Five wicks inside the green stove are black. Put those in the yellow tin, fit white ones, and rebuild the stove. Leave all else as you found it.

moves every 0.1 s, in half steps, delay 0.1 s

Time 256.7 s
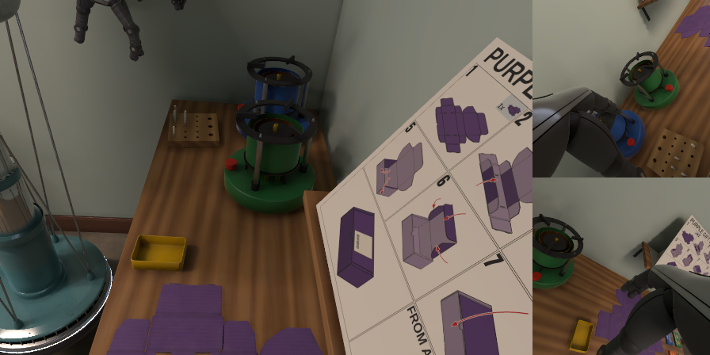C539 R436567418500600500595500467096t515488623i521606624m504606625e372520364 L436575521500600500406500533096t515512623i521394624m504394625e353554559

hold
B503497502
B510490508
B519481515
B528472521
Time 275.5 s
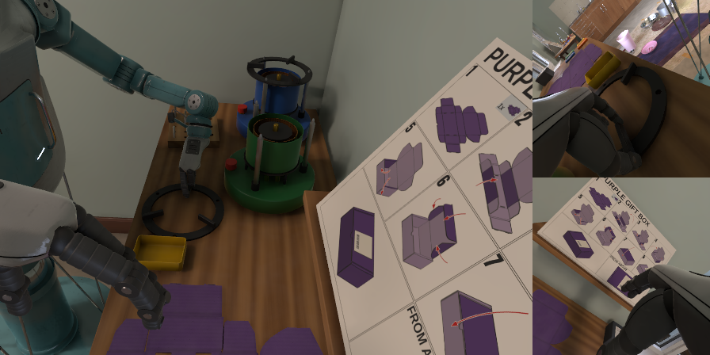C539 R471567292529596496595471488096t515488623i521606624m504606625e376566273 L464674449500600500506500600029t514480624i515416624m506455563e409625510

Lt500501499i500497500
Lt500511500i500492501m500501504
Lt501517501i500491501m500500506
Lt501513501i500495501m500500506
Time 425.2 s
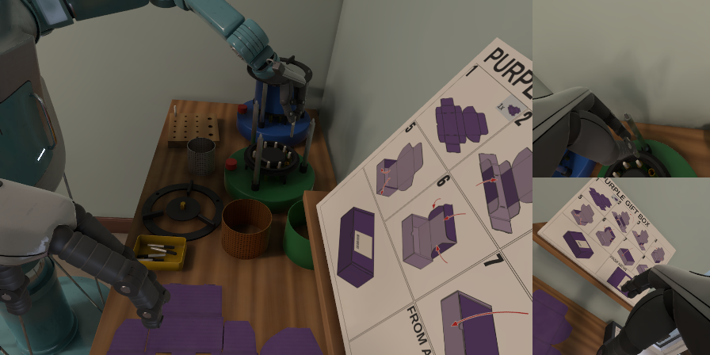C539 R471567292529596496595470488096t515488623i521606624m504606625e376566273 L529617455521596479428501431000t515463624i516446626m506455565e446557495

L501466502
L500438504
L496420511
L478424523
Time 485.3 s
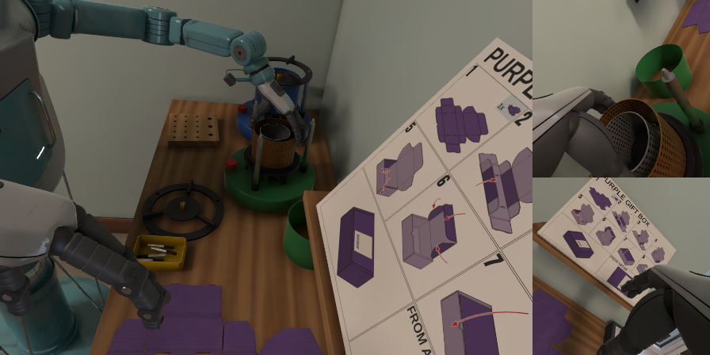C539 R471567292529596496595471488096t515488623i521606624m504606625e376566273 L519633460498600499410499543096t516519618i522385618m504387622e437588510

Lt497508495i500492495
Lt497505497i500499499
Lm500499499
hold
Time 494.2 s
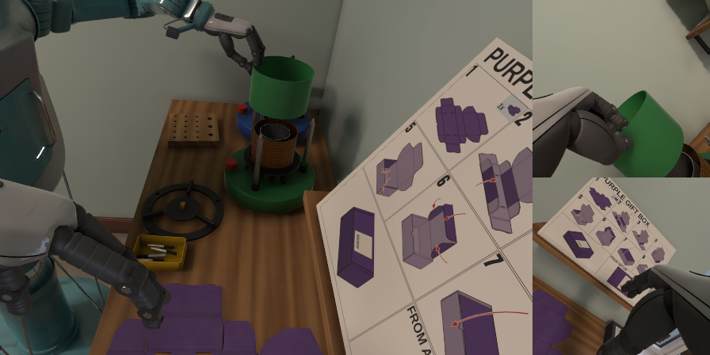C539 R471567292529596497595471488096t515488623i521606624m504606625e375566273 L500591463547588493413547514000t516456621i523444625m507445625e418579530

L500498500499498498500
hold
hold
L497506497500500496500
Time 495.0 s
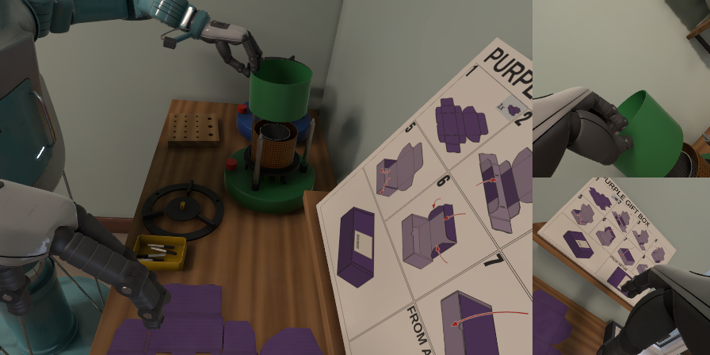C539 R471567292529596496595471488096t515488623i521606624m504606625e376566273 L499594462551586494415552513000t516456621i523444625m507445625e416581531

L495588498
L497600499e487528501
L500598500
L499586498
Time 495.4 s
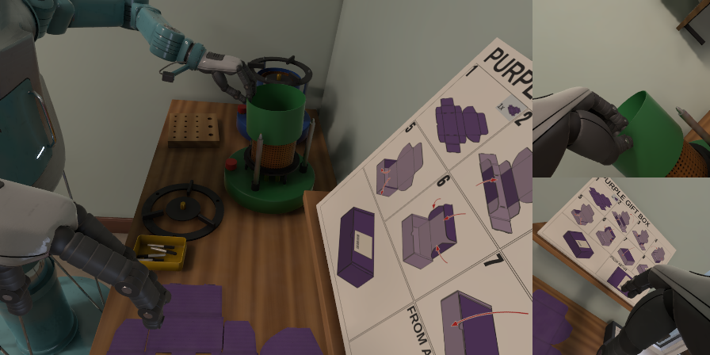C539 R471567292529596497595471488096t515488623i521606624m504606625e376566273 L498613462555583494418555513000t516456621i523444625m507445625e413587531

L500570500
L500548500
L500534500
L500524500
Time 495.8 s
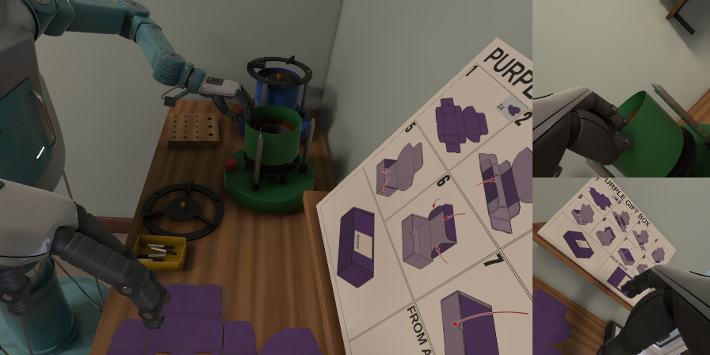C539 R471567292529596496595471488096t515488623i521606624m504606625e375566273 L498626462555583494418555513000t516456621i523444625m507445625e412592530

L500520500
L502512499501500502500
L504506500500500504500
L506500499501500506500
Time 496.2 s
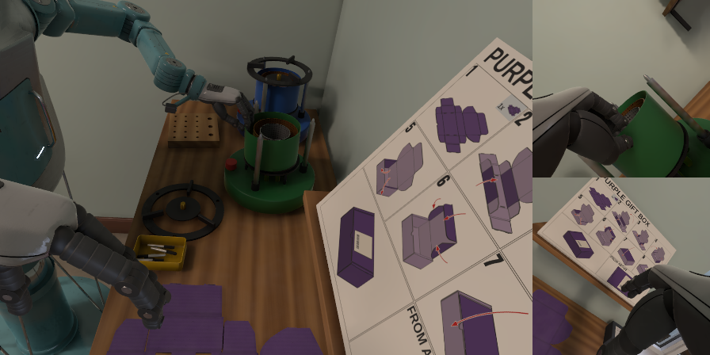C539 R471567292529596496595471488096t515488623i521606624m504606625e375566273 L498631462554584494417554514000t516456621i523444625m507445625e412594530

L508498498502500508500t506464477m497524482
L506498499502500508500
L504500500
L503500501501500502500
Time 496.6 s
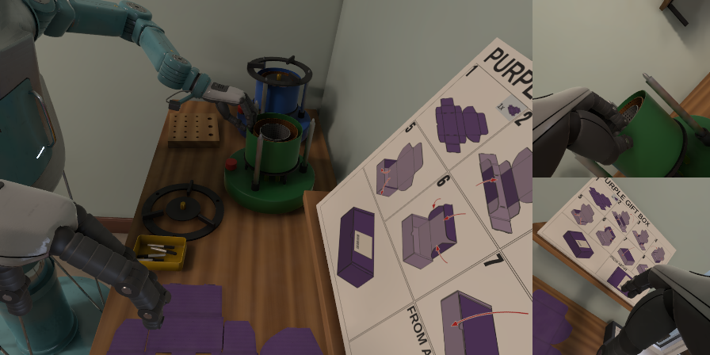C539 R471567292529596496595471488096t515488623i521606624m504606625e375566273 L499631462549587495414549514000t516456621i523444625m507445624e414594529

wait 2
L500500500
hold
Lt500498497i500501500m500501500
Lt498521499i500501500
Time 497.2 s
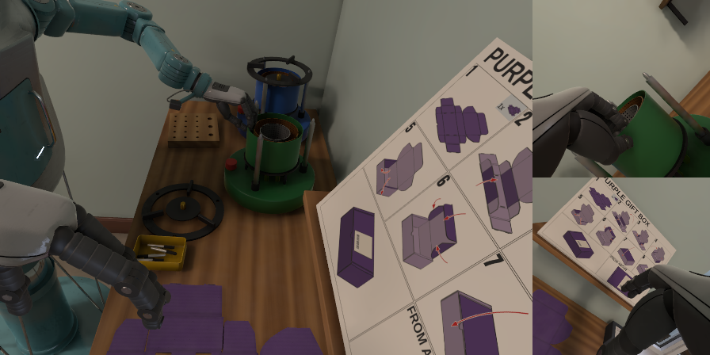C539 R471567292529596496595471488096t515488623i521606624m504606625e375566273 L500631462549587495414549514000t516456621i523444625m507445624e414594529

Lt499519498i500501500m500501500
Lt500514497
Lt500505501
Lt500497502
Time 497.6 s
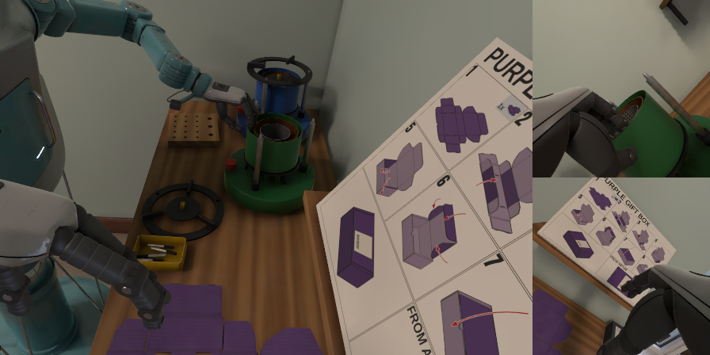C539 R471567292529596496595471488096t515488623i521606624m504606625e375566273 L500631462549587495414549514014t515473619i523444625m507445625e414594529

Lt500494503
hold
hold
Lt500498500
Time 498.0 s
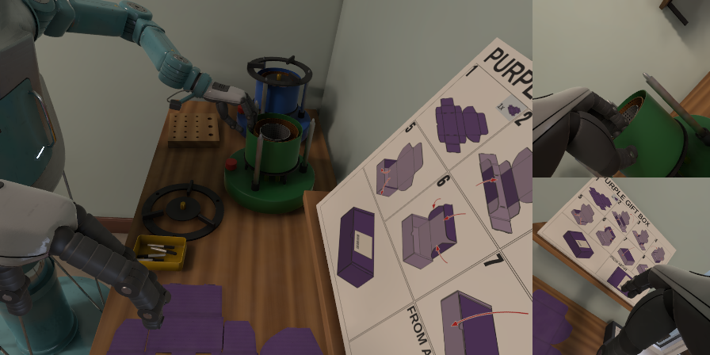C539 R471567292529596496595471488096t515488623i521606624m504606625e375566273 L500631462549587495414549514010t515470622i523444625m507445625e414594529

L500502500
hold
Lm500500499
L500498500
L500484500
L500466500500502500500m500501500
L497442499499508503500
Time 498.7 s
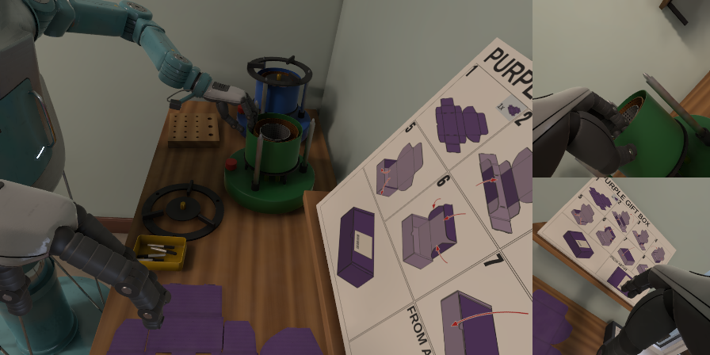C539 R471567292529596496595471488096t515488623i521606624m504606625e375566273 L500631462549587495414549514009t515468622i523444625m507444624e414593529

L493430494501516506500
L484450483502526508500t499502501
L472482473502532510500t499504502
L469506470502534510500t499504502e492476510
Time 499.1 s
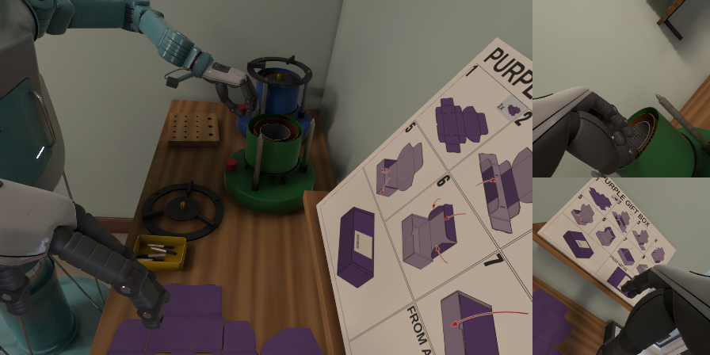C539 R471567292529596496595470488096t515488623i521606624m504606625e375566273 L499619461546589492414546521008t515468622i523445625m507445624e414587531

L470518472503536512500t499503501
L472524473503536512500
L475526474505536511500t500501500
L476526476507536510500
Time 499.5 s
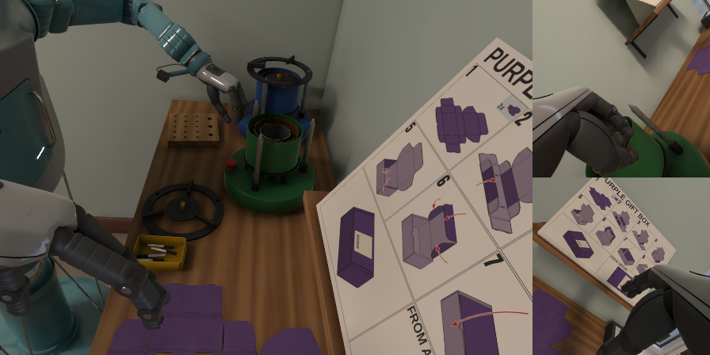C539 R471567292529596496595471488096t515488623i521606624m504606625e376566273 L491622454534592483420538546012t514472624i523445625m507446624e412583533

L478528477507538510500
L478528477507538510500
L478528477507536510500
L478528477509536509500
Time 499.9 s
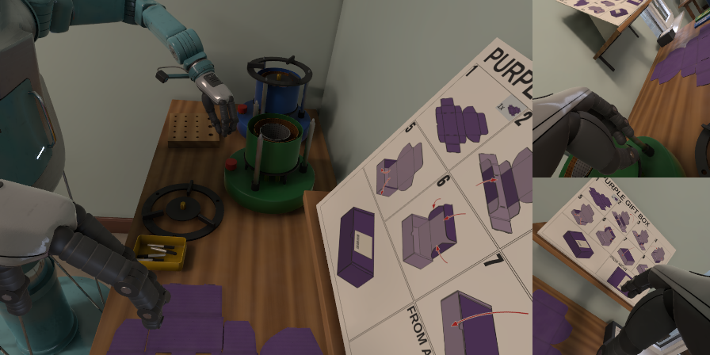C539 R471567292529596496595471488096t515488623i521606624m504606625e376566273 L486627448522595480433530568013t514473624i523445625m507446624e415582531

L478528477510538507500
L479528479510538507500
L478526477510536507500
L477528475511536506500
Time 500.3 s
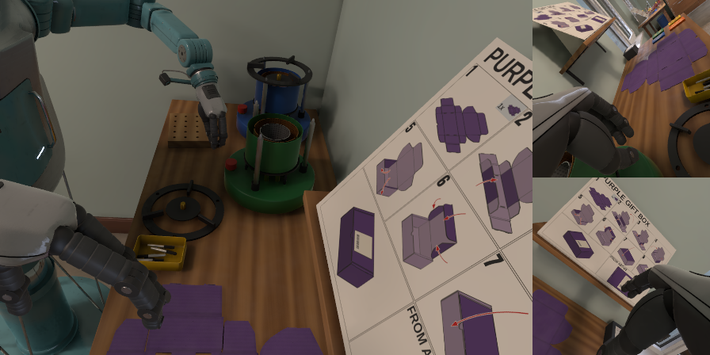C539 R471567292529596496595471488096t515488623i521606624m504606625e376566273 L481633444512598482452522585013t514473624i523445625m507446624e419584528

L476530476511538506500
L476530476511538506500
L476530476512536503500
L475532474512536501500
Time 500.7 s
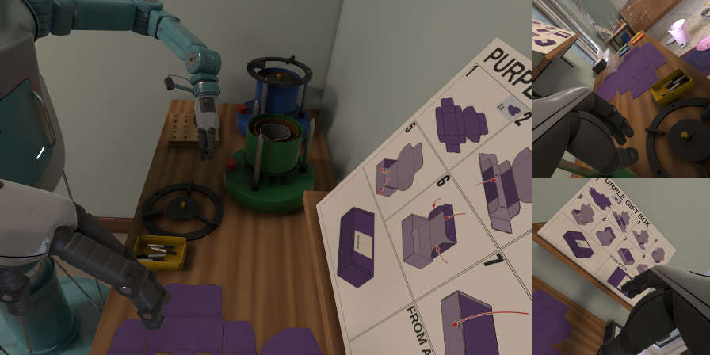C539 R471567292529596496595471488096t515488623i521606624m504606625e376566273 L475640439503599488477513596013t514473624i523445625m507446624e425587523

L473534471512536501500
L471536470512536501500e530510464
L469536470512532501500
L476530476509524500500
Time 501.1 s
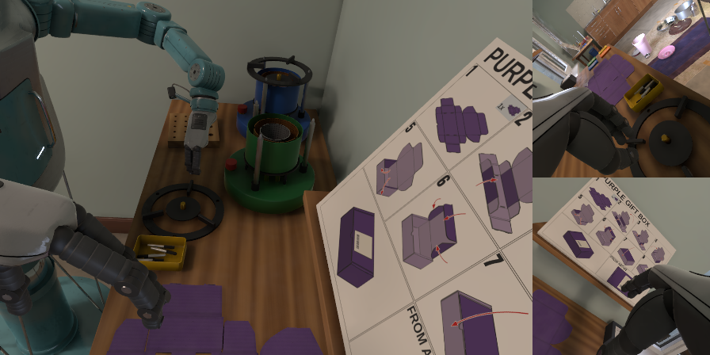C539 R471567292529596496595471488096t515488623i521606624m504606625e376566273 L469647433500600496503504600013t514473624i523445625m507446624e431590516

L481522482506516499500
L491510491502508499500
L497504497
hold
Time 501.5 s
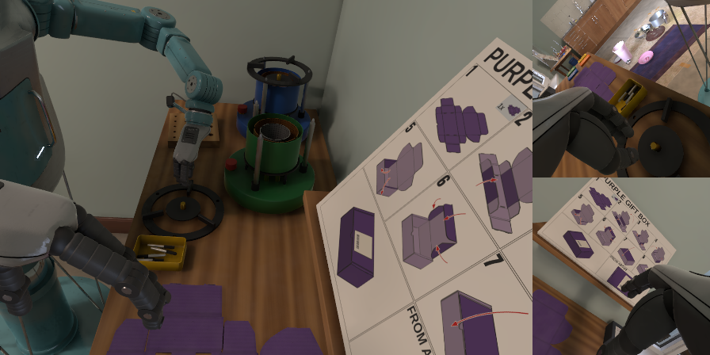C539 R471567292529596496595471488096t515488623i521606624m504606625e375565273 L466651430500600501516499599013t514473624i523445625m507446624e434591512

hold
L497514499t501497501i501492501m500491501
L495530498t501503501i501486501m500485501
L490554498
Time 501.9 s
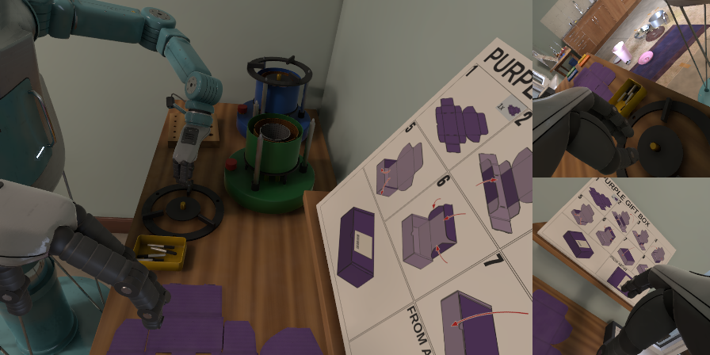C539 R471567292529596496595471488096t515488623i521606624m504606625e375565273 L465653430500600500516500599014t514472624i523443625m507444625e434592512

L488572497i500493500
L489568496
L495552498
L497536499500500500500
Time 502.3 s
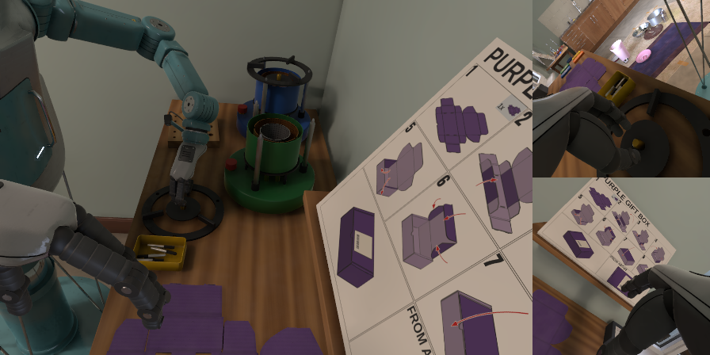C539 R471567292529596496595471488096t515488623i521606624m504606625e375565273 L463666429500600500516500599029t515475625i524431626m507431625e433598510

L498528501e503506492
L500516500
hold
hold
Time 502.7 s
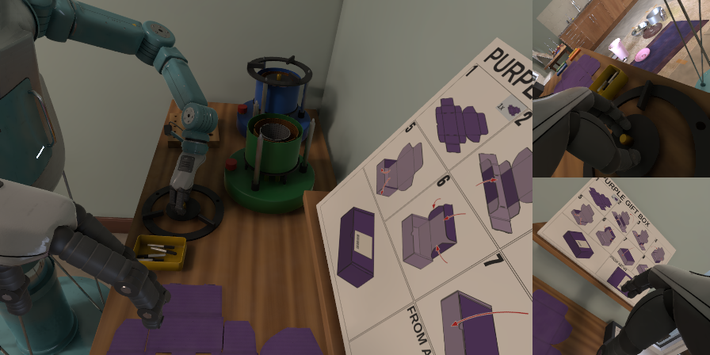C539 R471567292529596496595471488096t515488623i521606624m504606625e375565273 L463672429500600500516500599030t515476625i524431626m507431625e433600508

hold
Lt500493500i500506500m499505500
hold
Lt500493500i500506500m500505500
Lt500494500i500507500m500505500
Lt500494500i500506500m500505500
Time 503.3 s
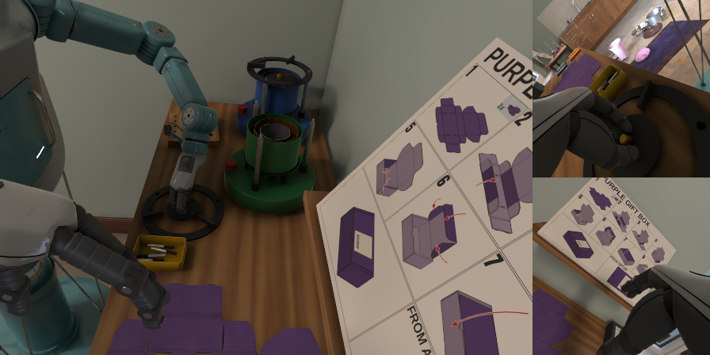C539 R471567292529596496595471488096t515488623i521606624m504606625e375565273 L463672429500600500516500599018t515469625i524436626m506435625e433600508

Lt500494500i500507500m500505500
Lt500494500i500507500m500505500
Lt500499500i500504500m500505500
Lt500494498i499503499m500502499
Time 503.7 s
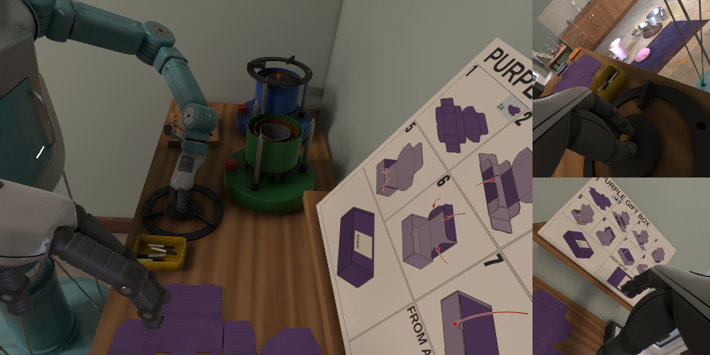C539 R471567292529596496595471488096t515488623i521606624m504606625e375565273 L463672429500600500516500599007t515464625i524443627m506441626e433600508

Lt501488495i498505497m500504497
Lt502484494i498506497m500505497
hold
L500492500t501487495m499506497
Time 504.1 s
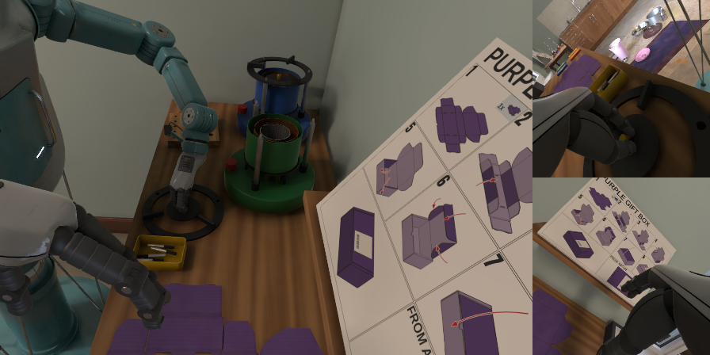C539 R471567292529596496595471488096t515488623i521606624m504606625e375565273 L463672429500600500516500599005t515462624i524444626m507441625e433600508

L500478500
L502454499500498500500
L505428502500494500500
L512408508500486500500
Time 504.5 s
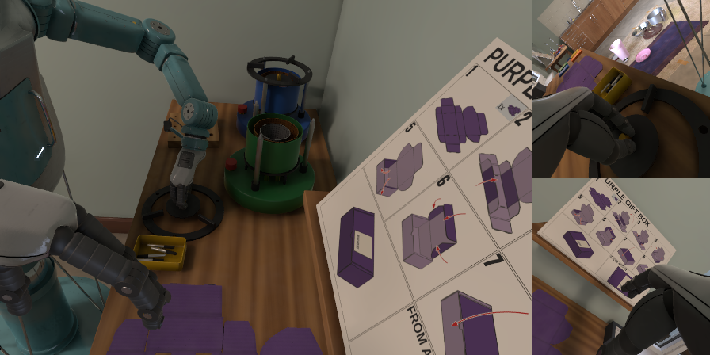C539 R471567292529596496595471488096t515488623i521606624m504606625e375565273 L463667429500600500515500599004t515462624i524444626m506441625e433598509

L521398512500476500500
L532400516500468500500
L539408522500464500500e494452525
L540416524500462500500e494454520
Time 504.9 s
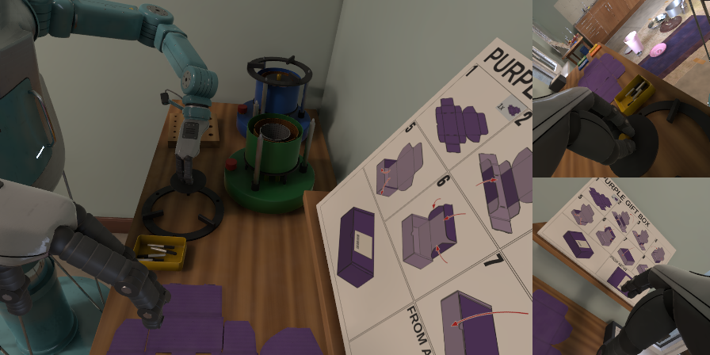C539 R471567292529596497595471488096t515488623i521606624m504606625e375565273 L467647431500600500500500600004t515462624i524444626m506441625e432589515

L540420524500462500500e494460516
L539424522500462500500e493466514
L538428520498462501500e494468511
L538430520500462500500
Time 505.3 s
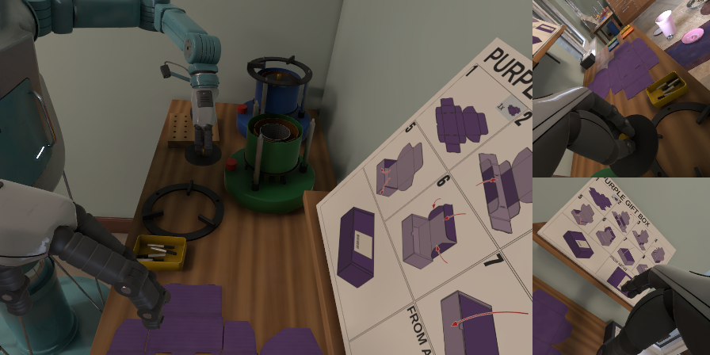C539 R471567292529596496595471488096t515488623i521606624m504606625e375566273 L475629436500600500472500596004t515462624i524444626m506441625e431580519

L539430522500462500500
L543434526500462500500
L551440529500462500500
L556450531500462500500t500489496i499507497m500507497
